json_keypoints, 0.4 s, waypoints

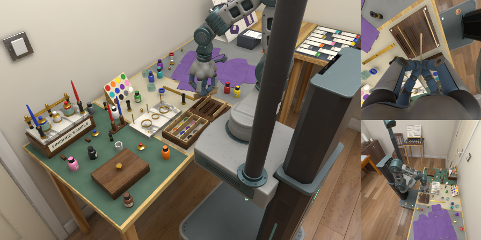R 342 -86 893, 2 2 -100, -40 92 1, 2, tips 0 -10 156, 11 0 156, 0 11 156, -11 0 156. Base. Camera -266 662 1595, 53 -53 -67, -73 -68 -3
{"arm": {"points": [338.7, -88.7, 1013.3, 346.1, -96.7, 893.2, 337.2, -76.1, 893.4], "thumb": [0.0, -10.3, 156.3], "index": [11.4, 0.0, 156.0], "middle": [0.0, 11.2, 156.1], "ring": [-10.6, 0.0, 156.3]}, "base": [0.0, 0.0, 0.000]}

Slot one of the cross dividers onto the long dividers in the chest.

{"arm": {"points": [334.5, -52.8, 1011.6, 341.3, -59.3, 891.5, 342.1, -39.3, 892.2], "thumb": [0.0, 9.9, 143.6], "index": [-19.3, 0.0, 133.5], "middle": [0.0, -19.3, 133.8], "ring": [19.6, 0.0, 133.9]}}
